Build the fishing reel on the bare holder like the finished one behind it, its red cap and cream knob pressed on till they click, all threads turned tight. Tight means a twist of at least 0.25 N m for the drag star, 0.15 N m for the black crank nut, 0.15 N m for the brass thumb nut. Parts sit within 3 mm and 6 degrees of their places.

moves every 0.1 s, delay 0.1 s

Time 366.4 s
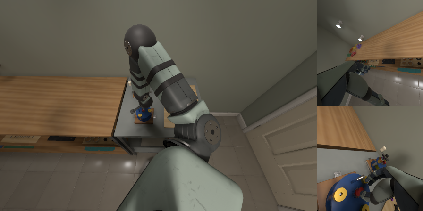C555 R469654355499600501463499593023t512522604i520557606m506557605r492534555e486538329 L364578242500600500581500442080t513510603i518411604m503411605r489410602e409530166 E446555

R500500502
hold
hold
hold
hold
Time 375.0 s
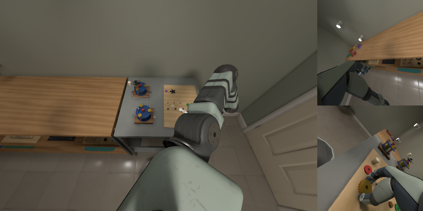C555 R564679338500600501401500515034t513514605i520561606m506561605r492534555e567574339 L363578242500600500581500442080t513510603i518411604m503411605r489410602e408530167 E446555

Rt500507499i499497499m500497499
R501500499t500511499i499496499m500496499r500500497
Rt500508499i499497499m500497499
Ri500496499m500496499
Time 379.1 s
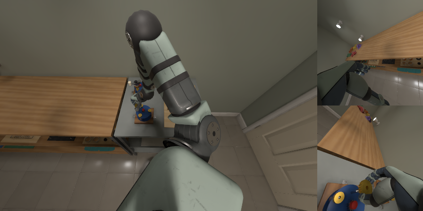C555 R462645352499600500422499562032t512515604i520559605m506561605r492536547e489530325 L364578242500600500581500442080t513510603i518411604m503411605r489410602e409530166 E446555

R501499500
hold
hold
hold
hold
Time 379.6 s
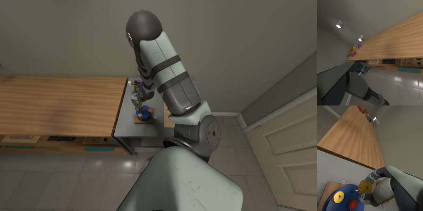C555 R462645352499600500422499562032t512515605i520559605m506561605r492536547e490530325 L364578242500600500581500442080t513510603i518411604m503411605r489410602e409530166 E446555

hold
R501501499500501498500t502510499
R500503499500501497500
R500503499500500498500
R500503499
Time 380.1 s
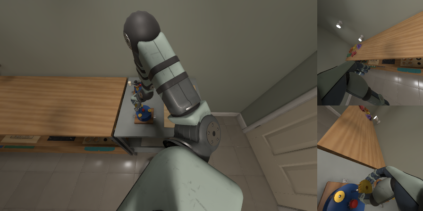C555 R462646352501600500422501563032t513515605i520559605m506561605r492536547e488530324 L364578242500600500581500442080t513510603i518411604m503411605r489410602e408530166 E446555

hold
hold
hold
hold
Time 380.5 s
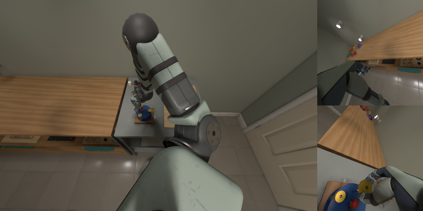C555 R462647352501600500422501563032t513515605i520559605m506561605r492536547e487531325 L364578242500600500581500442080t513510603i518411604m503411605r489410602e409530166 E446555

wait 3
R501499500499500501500
hold
R501500500
R501502500
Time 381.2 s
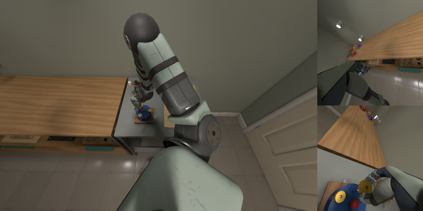C555 R462647352501600499422501563032t513515605i520559605m506561605r492536547e488531325 L364578242500600500581500442080t513510603i518411604m503411605r489410602e409530166 E446555

R501503500
R501503499
R501503499
R501503500
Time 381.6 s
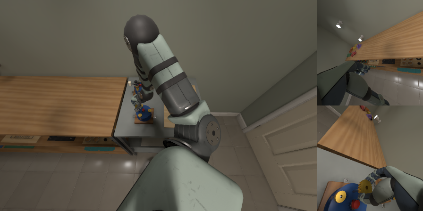C555 R461648352501600499422501563032t513515605i520559605m506560605r492536547e487532326 L364578242500600500581500442080t513510603i518411604m503411605r489410602e409530166 E446555

R502502500
hold
hold
hold
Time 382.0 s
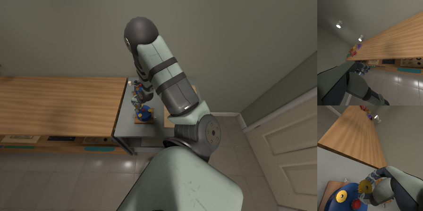C555 R462649352501600499422501563032t513515605i520559605m506560605r492536547e487533327 L364578242500600500581500442080t513510603i518411604m503411605r489410602e409530166 E446555

R501502499
R501507499
R501513500
R501518500
R501521500
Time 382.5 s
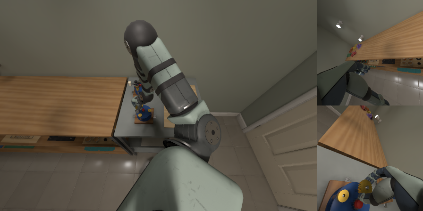C555 R462652352501600499422501563032t513515605i520559605m506560605r492536547e486536328 L364578242500600500581500442080t513510603i518411604m503411605r489410602e409530166 E446555

R501521500
R501516499
R501511499
hold
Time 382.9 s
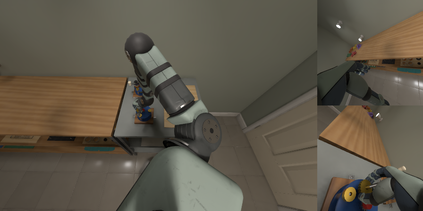C555 R462661352501600499422501563032t513515605i520559605m506560605r492536547e484544331 L364578242500600500581500442080t513510603i518411604m503411605r489410602e409530166 E446555

R501501499
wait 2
R501500500t501505500i500498500m500498500
Rt499500500i501500500m500499500
Rt500499500i500501500m500501500
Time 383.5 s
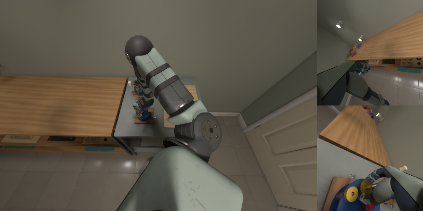C555 R461662352501600499422501563033t513515605i520559605m506561605r492536547e484545332 L364578242500600500581500442080t513510603i518411604m503411605r489410602e409530166 E446555

hold
Rt500499500i499502500m500502500
Ri500502500
Rt500496500i500506500m500505500
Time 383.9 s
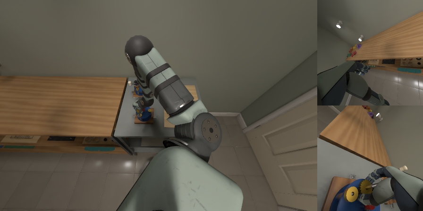C555 R461662352501600499422501563036t513513605i520560605m506562605r492536547e484545332 L364578242500600500581500442080t513510603i518411604m503411605r489410602e409530166 E446555

Ri500506500m500506500
Ri500506500
Rt500499500i500501500m500504500
Ri500499500
hold
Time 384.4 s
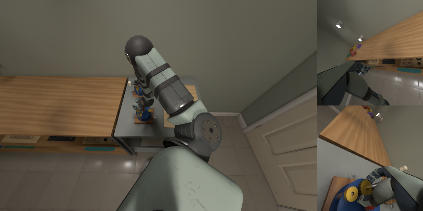C555 R461662352501600499422501563045t513509605i520567605m506567605r492536547e484545332 L364578242500600500581500442080t513510603i518411604m503411605r489410602e409530166 E446555

hold
R501497499
R501492499m500500501
R501483500t500501499i500501500m500498500r500499502
R501475500t500502499m500498500r500499504
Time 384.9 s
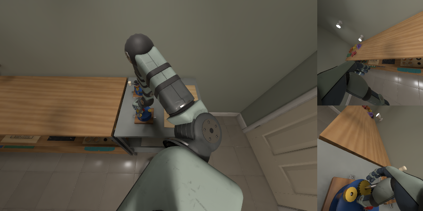C555 R462660352501600499422501563045t513509605i520566605m506569605r492536547e484544331 L364578242500600500581500442080t513510603i518411604m503411605r489410602e409530166 E446555

R501470500r500499504
R501471499t500501500r500499505
R501478499r500499504
R501486500r500499503
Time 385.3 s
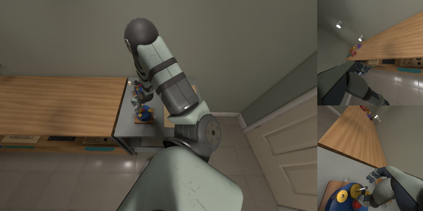C555 R461648352501600499422501563043t513511604i520566605m506567605r492534553e487534327 L364578242500600500581500442080t513510603i518411604m503411605r489410602e409530166 E446555

R501494500499500500500r500500502
hold
hold
hold
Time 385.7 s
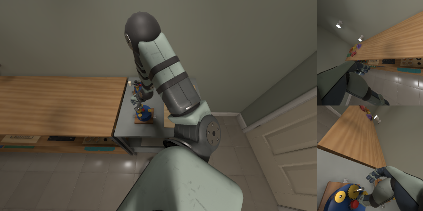C555 R462646352501600499422501563042t513511604i520566605m506567605r492534555e488531325 L364578242500600500581500442080t513510603i518411604m503411605r489410602e409530166 E446555

hold
Rt500498501i499504501m499496499
Rt500491501i497511501m498485491
Rt500484500i495518500m499474476
Rt500482498i494517498m500475465
Rt500486498i496511498m501487470
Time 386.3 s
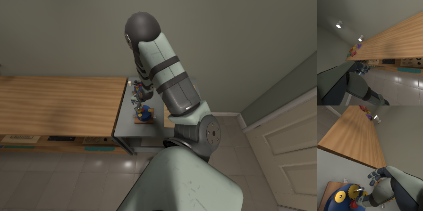C555 R462646352501600499422501563048t513503605i517578607m504550594r492534555e488531325 L364578242500600500581500442080t513510603i518411604m503411605r489410602e409530166 E446555

Rm501496482
Ri499502499
Rm500499497
hold
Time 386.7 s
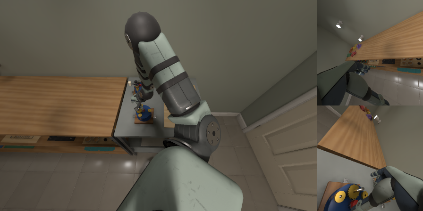C555 R462646352501600499422501563060t513490603i513587605m505537564r492534555e488531325 L364578242500600500581500442080t513510603i518411604m503411605r489410602e409530166 E446555

Rm500500499
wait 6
R505499499t500506501i500498500
R511499498t500509501i500495501
R522500496499501502500t500511496i500492496
R534501493498501502500t500511490i500492491
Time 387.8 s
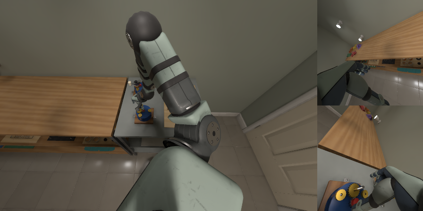C555 R463646352501600499422501563052t513494604i513582606m505537562r492534555e490530326 L364578242500600500581500442080t513510603i518411604m503411605r489410602e409530166 E446555

R544503492497502503500t500511487i500493488
R550505491497502503500t500510490i500494488
R553508490497502503500t500504495i500497494
R552511490497502503500t500503498i500496497
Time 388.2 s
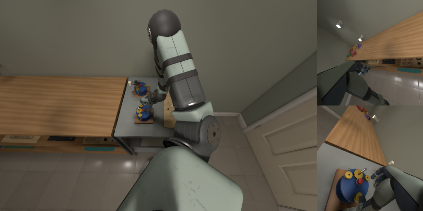C555 R480647349497600495424501565032t513509592i513571594m505537562r492534555e505532335 L364578242500600500581500442080t513510603i518411604m503411605r489410602e409530166 E446555

R551514490497502503500
R550516490497502503500t500504500i500495499m500500498r500500498
R550518489497502503500t500501500i500499500m500500501r499500500
R550519490497502503500t500502500i500499500m500500501r500500501
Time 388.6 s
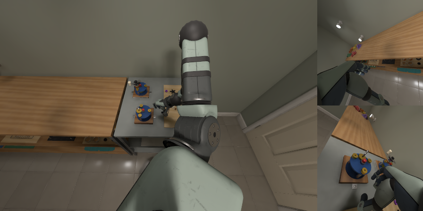C555 R501653345492599491426501567027t513512591i513567591m505537562r492534555e528541344 L363578242500600500581500442080t513510603i518411604m503411605r489410602e408530166 E446555

R549519490498502503500t500499500m500500501r500500501
R549519490498502503500
R549519490497502503500
R549519490497502503500
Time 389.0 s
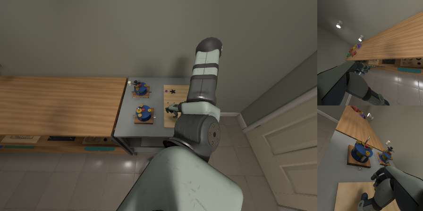C555 R521661341488598488428500569026t513513591i513566591m505537563r492534556e545554346 L363578242500600500581500442080t513510603i518411604m503411605r489410602e408530166 E446555

R549519490498502503500
R547519490498502502500
R540519491498502502500
R530519493498501502500
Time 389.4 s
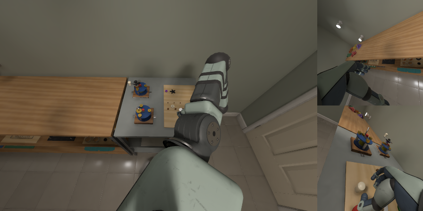C555 R541670337483597484430500571026t513512591i513566591m505537563r492534556e558566343 L363578242500600500581500442080t513510603i518411604m503411605r489410602e408530166 E446555

R518517496
R508512498500501500500
R502506499
hold
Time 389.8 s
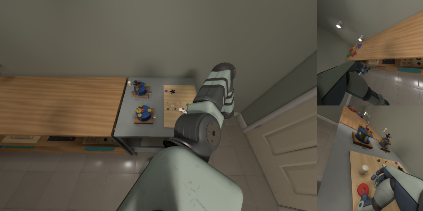C555 R549677335481597482431500572026t513512591i513566591m505537563r492534556e565573340 L363578242500600500581500442080t513510603i518411604m503411605r489410602e407530167 E446555

hold
hold
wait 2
R499500499
R499500498
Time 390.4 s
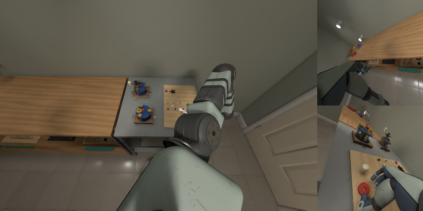C555 R549677335481597483431500572026t513512591i513566591m505537563r492534556e565574340 L363578242500600500581500442080t513510603i518411604m503411605r489410602e408530167 E446555

hold
hold
hold
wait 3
R500501499
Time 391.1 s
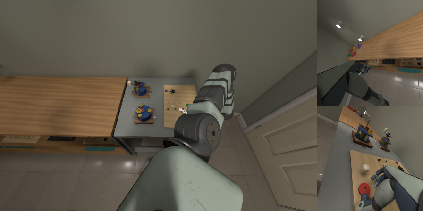C555 R549677335481597483431500572026t513512591i513566591m505537563r492534556e565574339 L363578242500600500581500442080t513510603i518411604m503411605r489410602e408530167 E446555

R500505499
R500510500
R501513500
R501511500
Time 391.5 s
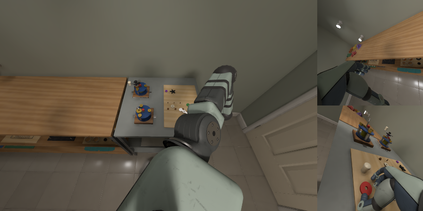C555 R549680335481597483431500572026t513512591i513566591m505537563r492534556e567575339 L363578242500600500581500442080t513510603i518411604m503411605r489410602e408530167 E446555

R500508499
R500504499
hold
hold
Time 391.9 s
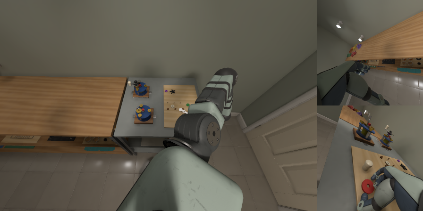C555 R549683336481597483431500572026t513513590i513566591m505537563r492534556e568577338 L363578243500600500581500442080t513510603i518411604m503411605r489410602e408530167 E446555

hold
Rt500502500i500498500
Rt501505500i501495500
hold
Ri500495500
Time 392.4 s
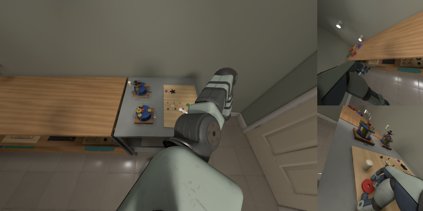C555 R549683336482597482431500572023t514514590i514563591m505537563r492534556e568577338 L363578243500600500582500442080t513510603i518411604m503411605r489410602e408530167 E446555

Ri500496500
Ri500496501
Rt500502501i501496501
Ri500498501
Rt499502500i500499500m500500499
Rt499504499i500497498m500500497r500500497
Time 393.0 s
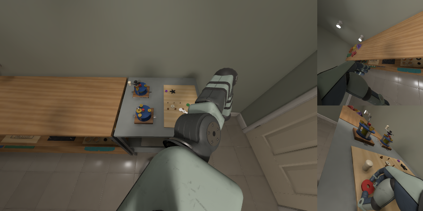C555 R549683336481597483431499572017t514517590i514558592m505537562r492534556e568577338 L363578243500600500581500442080t513510603i518411604m503411605r489410602e408530167 E446555

Ri500496498
Rt500504499i501494498m500500497
Ri501494499m500500497r500500498
Rr500500498
hold
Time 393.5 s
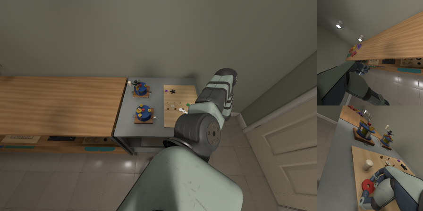C555 R549683335481597483431500572016t515519590i514558591m505537558r492534552e568577338 L363578243500600500581500442080t513510603i518411604m503411605r489410602e408530167 E446555

Ri501495499m500500497r500500498
R500500499t499503499r500500498
R500497499t499502499i500496499r500501498
R500494499m500501499
R501490499t500501500m500501500r500501500
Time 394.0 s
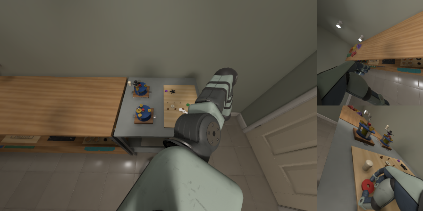C555 R549683335481597483431500572016t514519590i514559592m505537555r492534549e568577338 L363578243500600500582500442080t513510603i518411604m503411605r489410602e408530167 E446555

R501488499i501497499m500500501r500500501
R499487499m500500502
R494484500500499500500r500500501
R488480501
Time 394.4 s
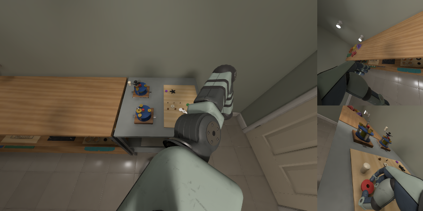C555 R549678335481597483431500572016t514519591i514558591m505537556r492535550e566574339 L363578242500600500581500442080t513510603i518411604m503411605r489410602e408530167 E446555

R475478504500499500500
R462477506500498501500
R452476508e473470509
R449476509500498500500e470468507
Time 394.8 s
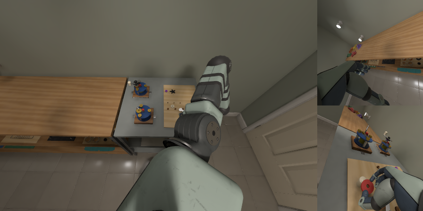C555 R539670337482597482430500571016t514519591i515558591m505537556r492535550e557566344 L363578242500600500582500442080t513510603i518411604m503411605r489410602e408530167 E446555

R449476509500498500500
R450477508500497500500
R449477509
R449477509500498500500
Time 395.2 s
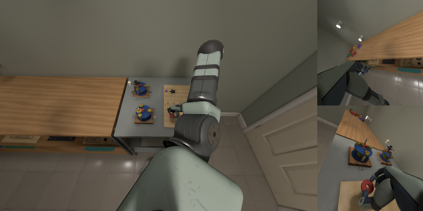C555 R518660341482597482427500569016t514519591i515558591m505537556r492535550e544553346 L363578242500600500581500442080t513510603i518411604m503411605r489410602e408530167 E446555

R449477508500497500500
R448477509
R448479509500498501500
R448482509500498501500
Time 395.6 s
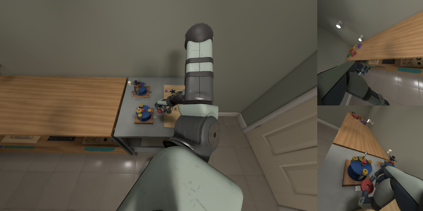C555 R496651345483597481425500566016t514519591i515558591m505537556r492535550e528540344 L363578242500600500582500442080t513510603i518411604m503411605r489410602e408530166 E446555

R447487510500497500500
R447492510
R452498509500498500500
R460503507
